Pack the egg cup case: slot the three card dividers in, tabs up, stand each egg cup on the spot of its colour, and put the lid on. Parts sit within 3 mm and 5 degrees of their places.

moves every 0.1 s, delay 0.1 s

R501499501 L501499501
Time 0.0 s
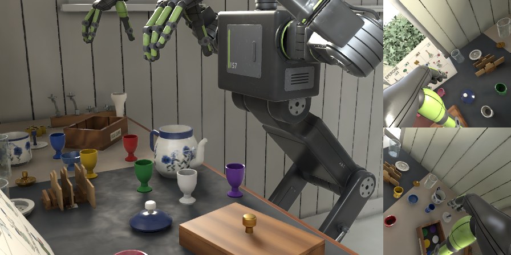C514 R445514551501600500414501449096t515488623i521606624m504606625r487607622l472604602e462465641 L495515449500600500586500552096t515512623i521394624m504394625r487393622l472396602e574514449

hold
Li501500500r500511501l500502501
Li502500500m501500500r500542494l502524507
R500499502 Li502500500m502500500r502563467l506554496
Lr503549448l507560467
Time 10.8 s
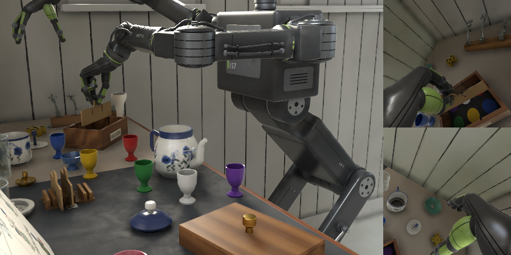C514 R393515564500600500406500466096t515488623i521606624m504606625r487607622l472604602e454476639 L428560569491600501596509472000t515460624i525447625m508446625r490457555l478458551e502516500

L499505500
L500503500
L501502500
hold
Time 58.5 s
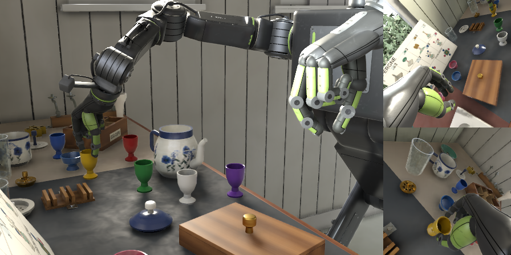C514 R440574493500600500430500571023t515520625i515572626m506544574r490540566l479539560e484503544 L544533384500600500600500496013t515467625i524440625m506439626r490460566l479461560e637511392

Rt500509498i501491498m500500497r500500497l500500497
hold
R501495501t500510498i501489498m500500497r500500497l501500497
R501490501i501490498m500500497r500500497
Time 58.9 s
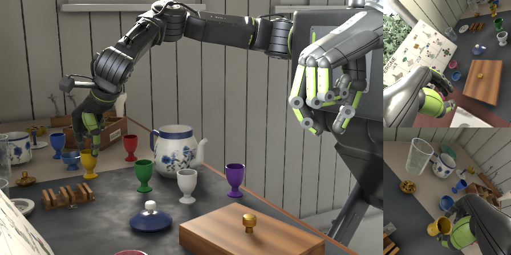C514 R440574493500600500430500571022t515521624i515571626m506544571r490540563l479539557e484503544 L544533384500600500600500496013t515467625i524440625m506439626r490460566l479461560e637511392

R500484501m500500497r500500497l500500498
R500481501m500500497r500500497l500500498
R501480501e502490499
R501483501m500500497r500501497l500501498e502491499
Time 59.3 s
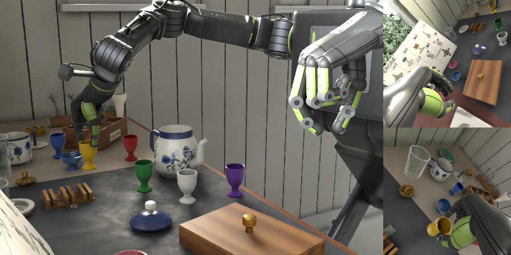C514 R440568493500600500430500571022t515521624i515570626m506544567r490540560l479539554e485500544 L544533384500600500600500496013t515467625i524440625m506439626r490460566l479461560e637511392

R501489501e501495499
Rm500500497l500501498e501497499
hold
Rm500501498r499501499l500501499
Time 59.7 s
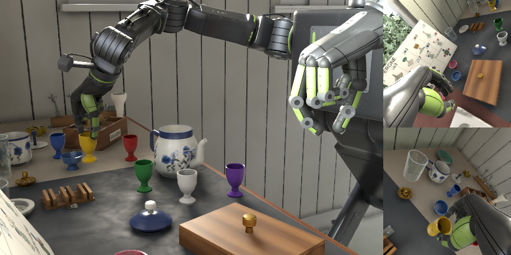C514 R440564493500600500430500571022t515521624i515570626m506544564r490541557l479541552e485497545 L544533384500600500600500496013t515467625i524440625m506439626r490460566l479461560e637511392

R500497502
R500486505500502500500
R500475510500505500500r500502499
R500471520500510500500
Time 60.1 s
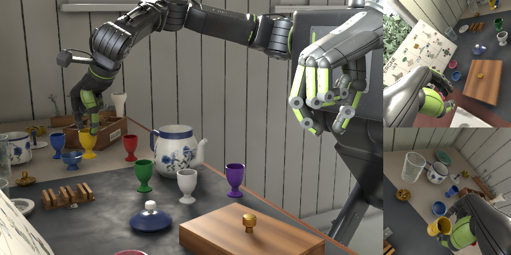C514 R440561494500600500431500573022t515521624i515570626m506545563r490541556l478541551e486496545 L544533384500600500600500496013t515467625i524440625m506439626r490460566l479461560e637511392

R499474530500515500500
R498482538500517500500
R498489541500518500500
R498494542500518500500
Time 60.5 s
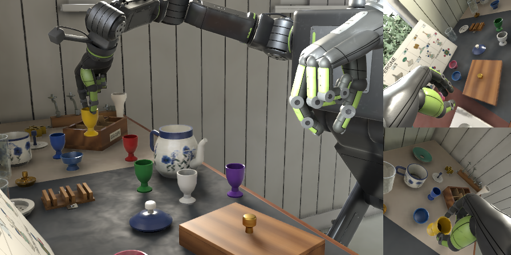C514 R439551507500600500449500586022t515521624i515570626m506545563r490543556l478541551e486493552 L544533384500600500600500496013t515467625i524440625m506439626r490460566l479461560e637511392

R498497542500517500500e501499522
R498498542500517500500
R498497542500518500500
R498498542500518500500
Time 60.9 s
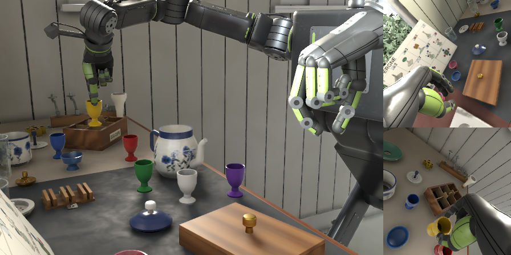C514 R437550525500600500473500596022t515521624i515570626m506545563r490543556l478541551e486492563 L544533384500600500600500496013t515467625i524440625m506439626r490460566l479461560e637512392

R498498542500517500500
R498498542500517500500
R498498542500518500500e504502519
R498498541500517500500
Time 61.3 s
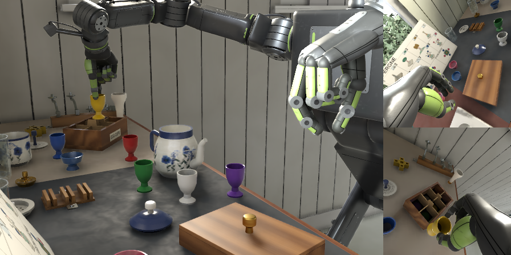C514 R436550543500600499499501600022t515521624i515570626m506545563r490543556l478541551e487495573 L544533384500600500600500496013t515467625i524440625m506439626r490460566l479461560e637512392

R498498541500517500500
R498498543501515500500e505503517
R498499541501511501500e506500517
R500506529500506501500e505501514
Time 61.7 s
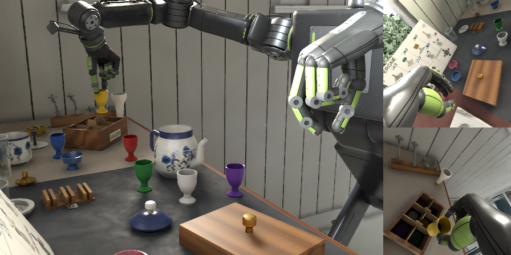C514 R434549562499600500523500597022t515521624i515570626m506545563r490543556l478541551e489496582 L543533384500600500600500496013t515467625i524440625m506439626r490460566l479461560e637511392

R500512516
R500509506
R501502501
hold
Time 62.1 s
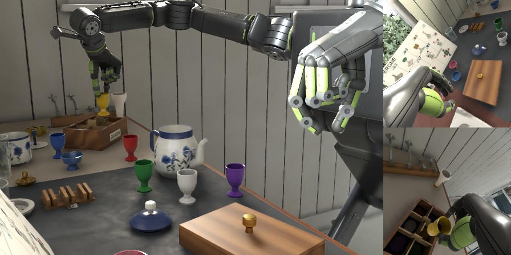C514 R433553568499600500526501596022t515521624i515570626m506545563r490543556l478541551e490497586 L543533384500600500600500496013t515467625i524440625m506439626r490460566l479461560e636511392

hold
hold
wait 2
R501499499
hold
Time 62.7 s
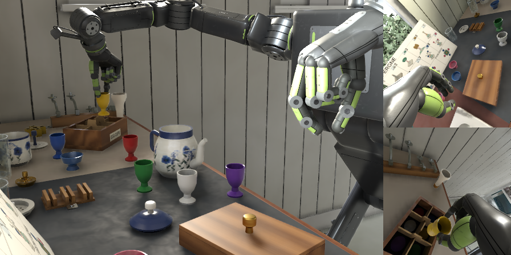C514 R434553568498600500526501597022t515521624i515570626m506545563r490543556l478541551e490497586 L543533384500600500600500496013t515467625i524440625m506439626r490460566l479461560e636511392

hold
hold
R502502500500500499500
R502507500
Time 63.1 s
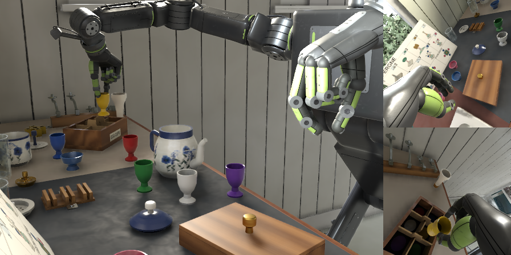C514 R434553568499600500526500597022t515521624i515570626m506545563r490543556l478541551e490497586 L543533384500600500600500496013t515467625i524440625m506439626r490460566l479461560e636511392

R501516500500500499500
R501524500
R501528500
R501526500
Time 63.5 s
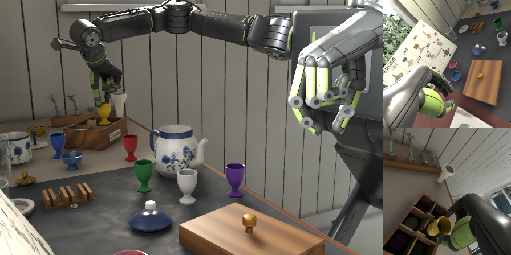C514 R434562568500600500526500597022t515521624i515570626m506545563r490543556l478541551e489500585 L543533384500600500600500496013t515467625i524440625m506439626r490460566l479461560e637511392

R501521500
R501514500
R501508500
R501505500
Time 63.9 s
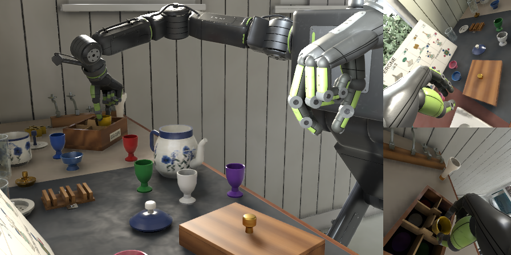C514 R434571568500600500526500597022t515521624i515570626m506545563r490543556l478541551e488504585 L543533384500600500600500496013t515467625i524440625m506439626r490460566l479461560e636511392

R501502500
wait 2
R501499500t501507499i501492498
Rt500502500i500497500
Rt500499500i500501500
R501497501t500497500i500503500
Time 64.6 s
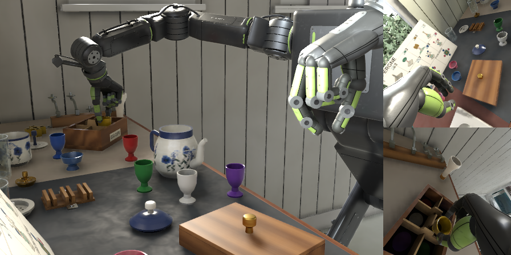C514 R434572567500600500526500597023t515520624i515571626m506545563r490543556l478541551e488504584 L543533384500600500600500496013t515467625i524440625m506439626r490460566l479461560e636511392

R502489501t500496500i500504500
R503479499e502491501
R507470489500497500500t500499500i500503500m500499504r500499504l500499502e503486500
R513465478500494500500t500501500m500499506l501498505e503485499
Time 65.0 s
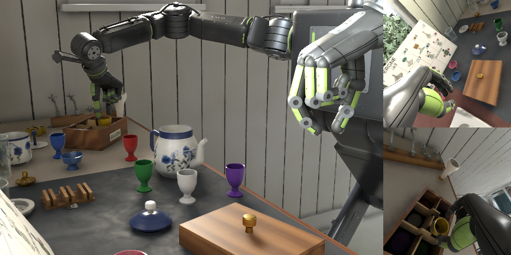C514 R434569568500600500526500597028t515517624i515575626m506545563r490543556l478541551e489502585 L543533384500600500600500496013t515467625i524440625m506439626r490460566l479461560e636511392

R517469472500489500500m500500506r500497504l500499504e503486499
R518476469500484500500m500500506r500499505
R518483469500482500500i500499500m500500505r500499505l500500502
R518488470500482500500m500499504r500500504
